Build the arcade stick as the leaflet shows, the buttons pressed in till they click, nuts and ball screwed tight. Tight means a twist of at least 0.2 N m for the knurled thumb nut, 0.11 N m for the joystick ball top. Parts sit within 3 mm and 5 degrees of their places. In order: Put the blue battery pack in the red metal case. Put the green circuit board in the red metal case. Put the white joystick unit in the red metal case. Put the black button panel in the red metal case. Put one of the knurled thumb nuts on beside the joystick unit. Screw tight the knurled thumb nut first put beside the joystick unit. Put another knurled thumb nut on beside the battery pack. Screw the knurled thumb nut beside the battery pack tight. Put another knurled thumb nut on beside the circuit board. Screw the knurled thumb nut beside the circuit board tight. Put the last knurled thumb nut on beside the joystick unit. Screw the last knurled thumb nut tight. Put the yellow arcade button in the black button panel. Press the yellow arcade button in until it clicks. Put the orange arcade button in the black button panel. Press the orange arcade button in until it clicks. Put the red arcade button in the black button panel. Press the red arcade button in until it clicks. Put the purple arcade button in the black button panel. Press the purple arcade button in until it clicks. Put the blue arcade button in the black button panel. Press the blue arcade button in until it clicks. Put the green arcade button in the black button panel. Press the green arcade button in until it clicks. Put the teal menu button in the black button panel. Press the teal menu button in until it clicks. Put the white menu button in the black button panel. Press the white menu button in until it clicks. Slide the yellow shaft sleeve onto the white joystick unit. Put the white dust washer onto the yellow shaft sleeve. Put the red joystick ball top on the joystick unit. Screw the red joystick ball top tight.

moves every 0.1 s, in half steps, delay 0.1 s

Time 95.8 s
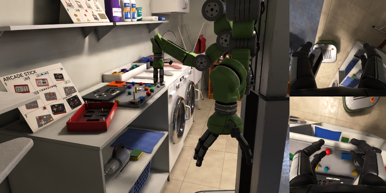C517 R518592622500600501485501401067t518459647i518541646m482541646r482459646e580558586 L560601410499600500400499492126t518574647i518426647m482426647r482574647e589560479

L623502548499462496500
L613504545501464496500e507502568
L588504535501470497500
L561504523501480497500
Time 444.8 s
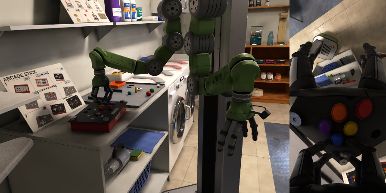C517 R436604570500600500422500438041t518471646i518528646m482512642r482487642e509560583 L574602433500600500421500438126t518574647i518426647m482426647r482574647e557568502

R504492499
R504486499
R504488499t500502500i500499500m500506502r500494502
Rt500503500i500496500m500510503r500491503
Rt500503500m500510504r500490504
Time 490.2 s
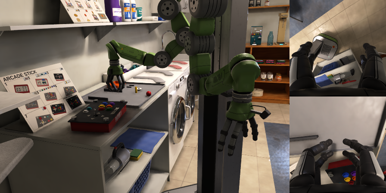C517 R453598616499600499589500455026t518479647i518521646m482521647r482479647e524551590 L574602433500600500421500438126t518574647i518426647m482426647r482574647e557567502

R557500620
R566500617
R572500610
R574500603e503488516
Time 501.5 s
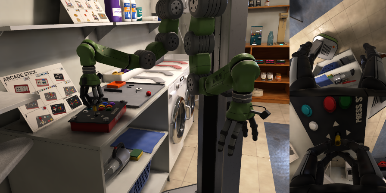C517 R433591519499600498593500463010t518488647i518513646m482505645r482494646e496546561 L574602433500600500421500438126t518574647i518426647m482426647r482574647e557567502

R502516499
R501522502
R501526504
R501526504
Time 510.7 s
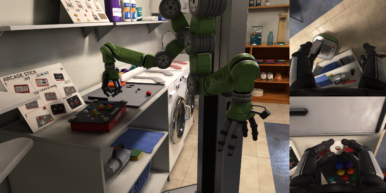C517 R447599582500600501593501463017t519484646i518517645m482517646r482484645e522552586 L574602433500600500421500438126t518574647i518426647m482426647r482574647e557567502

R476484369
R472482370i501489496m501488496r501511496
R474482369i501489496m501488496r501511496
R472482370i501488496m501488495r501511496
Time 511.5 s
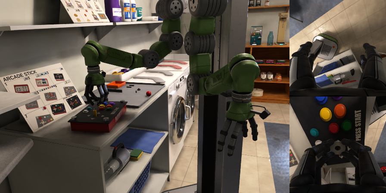C517 R435593526500600501593500463017t519484646i518517646m482517646r482484645e500547566 L574602433500600500421500438126t518574647i518426647m482426647r482574647e557567502

R493512462i501488496m501488496r501511496
R497506486i502488496m502488495r502511496
Ri502488496m502488495r502511496
Ri502488496m502488495r502511496
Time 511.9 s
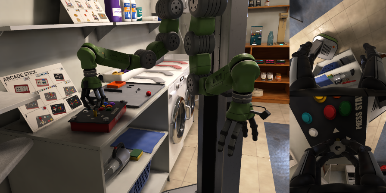C517 R434594523500600500593500463017t519484646i518517646m482517645r482484645e498547564 L574602433500600500421500438126t518574647i518426647m482426647r482574647e557567502

Ri502488496m502488496r502511496
Ri502488496m502488496r502511496
Ri502488496m502488496r502511496
Ri502488496m502488495r502511496
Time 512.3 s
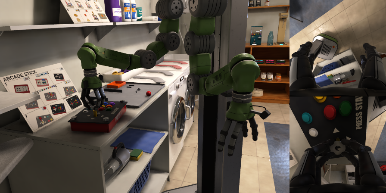C517 R434594523500600500593500463017t519484646i518517646m482517646r482484645e498547564 L574602433500600500421500438126t518574647i518426647m482426647r482574647e557567502

Ri502488496m502488495r502511496
Ri502488496m502488495r502511496
Ri502488496m502488496r502511496
Ri502488496m502488496r502511496
Ri502488496m502488496r502511496
R501500504i502488495m502488495r502511496
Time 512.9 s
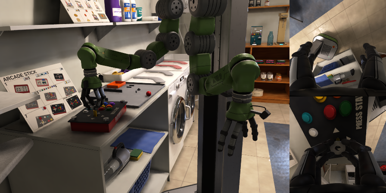C517 R434595523500600500593500463017t519484646i518517645m482517645r482484645e498547564 L574602433500600500421500438126t518574647i518426647m482426647r482574647e557567502

Ri502488495m502488495r502511496
Ri502488495m502488495r502511496
Ri502489496m502488496r502511496
Ri502489496m502489496r502511496
Ri502489496m502489496r502511496
R504504501503500503500i502489496m502488496r502511496
R506508500509500507500i502489496m502488496r502511496
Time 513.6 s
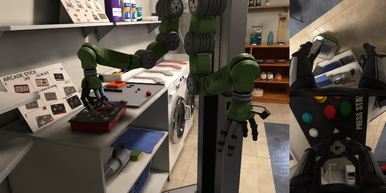C517 R435595523499600501593501463017t519484646i518517645m482517645r482484645e499547564 L574602433500600500421500438126t518574647i518426647m482426647r482574647e557567502

R508510499514500510500i502489496m502488496r502511496
R508512497517500513500i502489496m502488495r502511496
R505510496518500515500i502489496m502488495r502511496
R503508497518500515500i502489496m502488495r502511496
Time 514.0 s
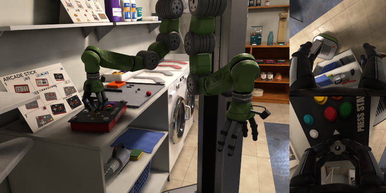C517 R435598522490599513592514464017t519484646i518517645m482516645r482484645e501548562 L574602433500600500421500438126t518574647i518426647m482426647r482574647e557567502

R504506499514500510500i502489496m502488496r502511496
R503504501509500507500i502489496m502488496r502511496
R501502502i502489496m502488496r502511496
R501502504i502489496m502488495r502511496
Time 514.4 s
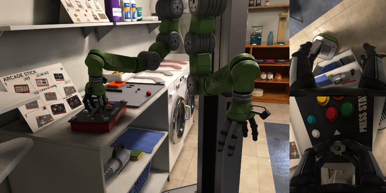C517 R435599522484597520591522465017t519484646i518517645m482517645r482484645e503549560 L574602433500600500421500438126t518574647i518426647m482426647r482574647e557567502

R499500504i502489496m502488495r502511496
R498502507i503489496m503488495r503511496
R498502507494500496500i503489496m503488496r503511496
R498500507488500489500i503489496m503488496r503511496
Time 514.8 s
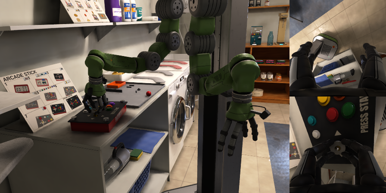C517 R435599523485597519591520465017t519484646i518517645m482516645r482484645e502549561 L574602433500600500421500438126t518574647i518426647m482426647r482574647e557567502

R498498505482500485500i503489496m503488496r503511496
R499498504480500486500i503489496m503488496r503511496
R501498504487500492500i503489496m503488495r503511496
Ri503489496m503488495r503511496
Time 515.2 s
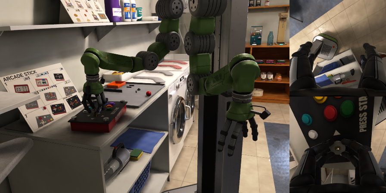C517 R435599523495600507593508463017t519484646i518517645m482517645r482484645e500549563 L574602433500600500421500438126t518574647i518426647m482426647r482574647e557567502

Ri503489496m503488495r503511496
Ri503489496m503488496r503511496
R501500502497500499500i503489496m503488496r503511496
R501504502494500494500i503489496m503488496r503511496
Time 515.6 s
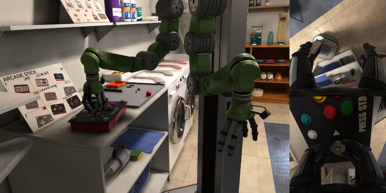C517 R435599523495600506593507463017t519484646i518517645m482517645r482484645e500549563 L574602433500600500421500438126t518574647i518426647m482426647r482574647e557567502

R499506503490498491500i503489496m503488496r503511496
R499508503491498493500i503489496m503488496r503511496
R501510502492500496500i503489496m503488495r503511496
R503510501i503489496m503488495r503511496
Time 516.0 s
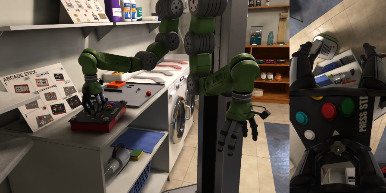C517 R435601523500600500593500463017t519484646i518517645m482517645r482484645e499549564 L574602433500600500421500438126t518574647i518426647m482426647r482574647e557567502

R503512501i503489496m503488495r503511496
R503510501i503489496m503488496r503511496
R503508501i503489496m503488496r503511496
Ri503489496m503488496r503511496
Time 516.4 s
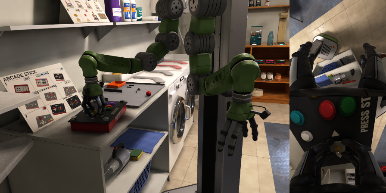C517 R435604523500600500593500463017t519484646i518517645m482517645r482484645e499550565 L574602433500600500421500438126t518574647i518426647m482426647r482574647e557567502

Ri503489496m503488495r503511496
Ri503489496m503488495r503511496
Ri503489496m503488495r503511496
Rt499506498i502491497m502491497r502508497
Rt500502499i501497499m501497499r501503499
Rt500499500i500501500m500501500r500499500
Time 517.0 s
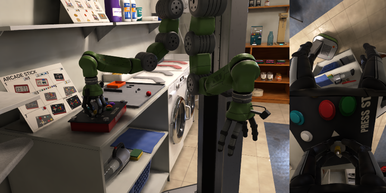C517 R435604523500600500593500463017t519484646i518517645m482517645r482483645e499550565 L574602433500600500421500438126t518574647i518426647m482426647r482574647e557567502

Rt500499500i500501500m500501500r500499500
Rt500498500i500501500m500501500r500498500
Rt500497500i500502500m500502500r500498500
Rt499492500i500506500m500506500r500494500
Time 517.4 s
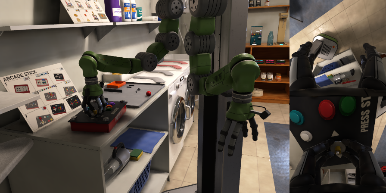C517 R435604523500600500593500463021t519483646i518519646m482519646r482481646e499550565 L574602433500600500421500438126t518574647i518426647m482426647r482574647e557567502

Rt499486501i500513501m500512501r500488501
Rt499486501i500514501m500513501r500486501
Rt500489501i500513501m500512501r500487501
R501498504t500495500i500509500m500509500r500491500
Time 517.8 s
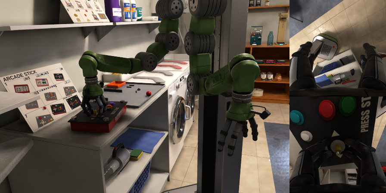C517 R435604523500600500593500463046t518468646i518530646m482530646r482471646e499550565 L574602433500600500421500438126t518574647i518426647m482426647r482574647e557567502

R501474504t500501500i500503500m500503500r500497500
R503450509500502500500t500506499i500491499m500491499r500508499
R513444542500514500500t500516496i500475494m500475494r500525494
R526456582502528499500t500501500i500500501m500499500r500500501
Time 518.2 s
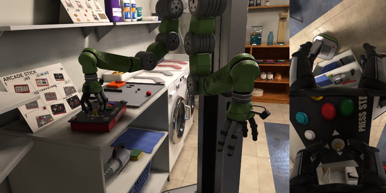C517 R436596527500600499591500459036t518473645i518525645m482525645r482475645e500549567 L574602433500600500421500438126t518574647i518426647m482426647r482574647e557567502

R534480609502538499500t500497502i500505502m500505502r500495502
R536502621500544500500t500494502
R535512625501544497500
R535514625501544497500
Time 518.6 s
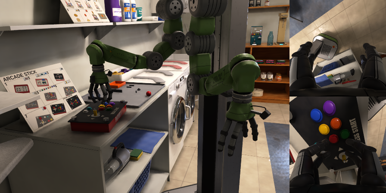C517 R443594551500600499575500434044t518470647i518530647m482529647r482471647e512552578 L574602433500600500421500438126t518574647i518426647m482426647r482574647e557567502

R533514626502546499500
R529512626502546499500
R517512628503544497500
R507512629504542499500
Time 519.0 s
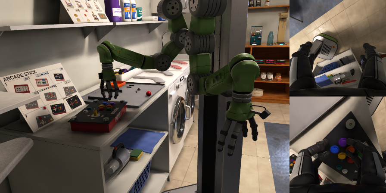C517 R448597578500600499549499413044t518470646i518530647m482529647r482471647e522555586 L574602433500600500421500438126t518574647i518426647m482426647r482574647e557567502

R505512630502540499500
R509512630502538499500
R519510629504534499500
R529508626504530499500
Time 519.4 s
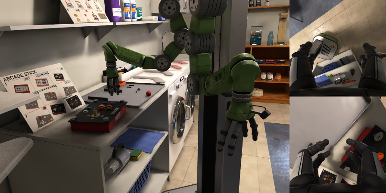C517 R450599602500600499526499403044t518470646i518530647m482529647r482471647e523556589 L574602433500600500421500438126t518574647i518426647m482426647r482574647e557567502

R541506623503528501500
R552506620503526501500
R563508614502526499500
R574508603504526499500
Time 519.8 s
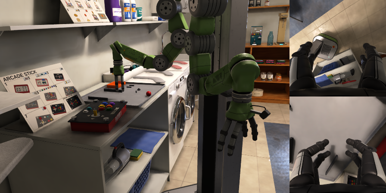C517 R459600628500600499506499400044t518470646i518530647m482529647r482471647e524556593 L574602433500600500421500438126t518574647i518426647m482426647r482574647e557567502

R594506575504526499500
R614506543502526499500
R620506509502520499500
R612504487501514497500
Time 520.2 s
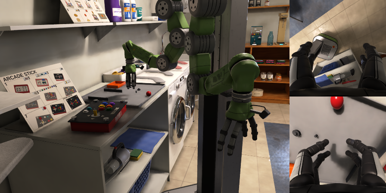C517 R480602642499600499487499401044t518470646i518530647m482529647r482471647e534557586 L574602433500600500421500438126t518574647i518426647m482426647r482574647e557567502

R587502482501512497500
R563502491501510497500
R531504498
R509504501
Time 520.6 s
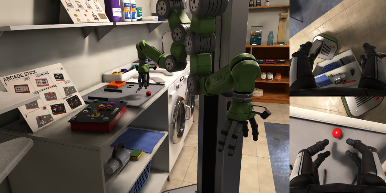C517 R497602639499600500479500402044t518470646i518530647m482529647r482471647e540556578 L575602433500600500421500438126t518574647i518426647m482426647r482574647e557567502

hold
R500500500
hold
hold
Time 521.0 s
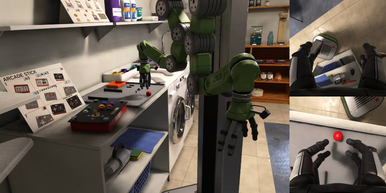C517 R497603639500600500479500402044t518470646i518530647m482529647r482471647e540556578 L574602433500600500421500438126t518574647i518426647m482426647r482574647e557567502

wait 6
R500500500
hold
hold
R500520500
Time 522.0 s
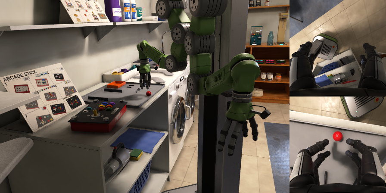C517 R497603639500600500479500402044t518470646i518530647m482529647r482471647e540556578 L574602433500600500421500438126t518574647i518426647m482426647r482574647e557567502

R499538498
R498544501
R500544500
R500538500
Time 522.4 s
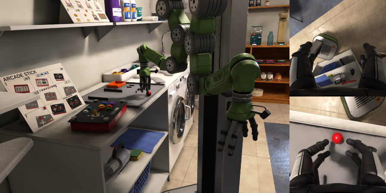C517 R496611639500600500479500402044t518470646i518530647m482529647r482471647e540559577 L574602433500600500421500438126t518574647i518426647m482426647r482574647e557567502

R500526500
R501514502
hold
R502500499
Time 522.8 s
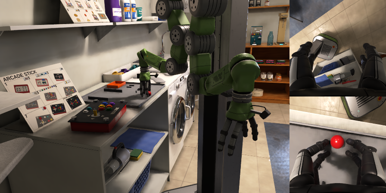C517 R496616639500600500479500402044t518470646i518530647m482529647r482471647e540560577 L574602433500600500421500438126t518574647i518426647m482426647r482574647e557567502

hold
hold
hold
Rt500505500i500494500m500494500r500506500
Rt500511500i500489500m500488500r500511500
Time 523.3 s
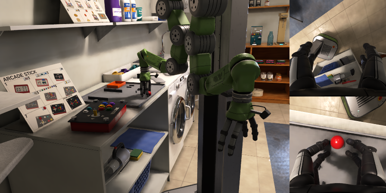C517 R497616639500600500479500402042t518471646i518529647m482528647r482472647e541560577 L574602433500600500421500438126t518574647i518426647m482426647r482574647e557567502

Rt500512500i500488500m500488500r500512500
Rt500503500i500495499m500495499r500505499
Rt500505498i500490496m500492497r500507497
Rt500510495i500483493m500488494r500512494
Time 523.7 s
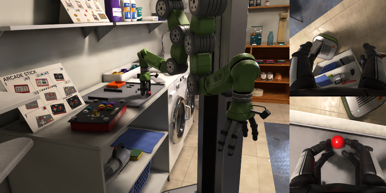C517 R497615639500600500479500402029t518477647i518522647m482517646r482482646e541560577 L574602433500600500421500438126t518574647i518426647m482426647r482574647e557567502

R491490505t500511495m500488495
R478470516500498500500t500514496i500483495m500491497r500509497
R447464525500484500500
R409474525500462500500t500513496r500503500
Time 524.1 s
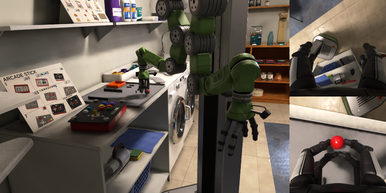C517 R491611642500600500484500401028t518479646i518522647m482506642r482493641e537560582 L574602433500600500421500438126t518574647i518426647m482426647r482574647e557567502

R384484513498444501500i500481494
R379486487498430501500
R392486451501422502500
R414486416501420502500
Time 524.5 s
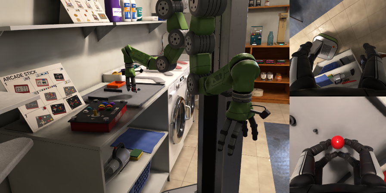C517 R466608639501600500533500406027t518479647i518522647m482506642r482493642e526558593 L574602433500600500421500438126t518574647i518426647m482426647r482574647e557567502

R432486390499416503500
R442484381499414503500
R454486380499414503500
R464486383498412501500
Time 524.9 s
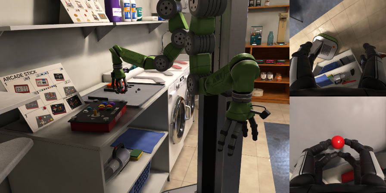C517 R453605615500600501583500443028t518479647i518522647m482506642r482493642e524556590 L574602433500600500421500438126t518574647i518426647m482426647r482574647e557567502

R475486390498412501500
R483486396496412501500
R489486402496412501500
R498486410498412501500
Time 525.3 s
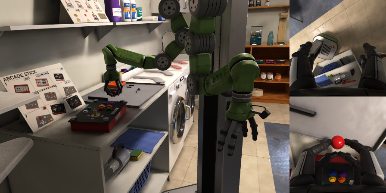C517 R448602592500600501600500506028t518479647i518522647m482506642r482493642e523554587 L574602433500600500421500438126t518574647i518426647m482426647r482574647e557567502

R503486416498412501500
R505486422498412501500
R503486423498412501500
R497486425498414501500
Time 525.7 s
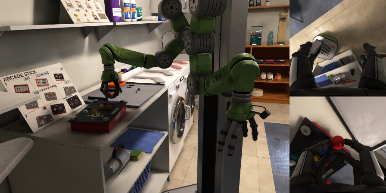C517 R448599574500600501575500566028t518479647i518522647m482506642r482493642e523551585 L574602433500600500421500438126t518574647i518426647m482426647r482574647e557567502

R491486425497412499500
R487486426497412499500
R487486426498414501500
R486484424498414501500
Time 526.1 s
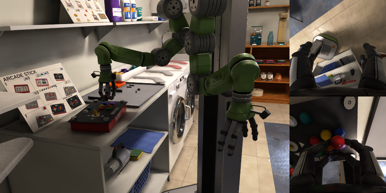C517 R445596556500600500510500599028t518479647i518522647m482506642r482493642e517547581 L574602433500600500421500438126t518574647i518426647m482426647r482574647e557567502

R488484424498414501500
R488484424498412501500
R488486428498414501500
R488486430498418501500
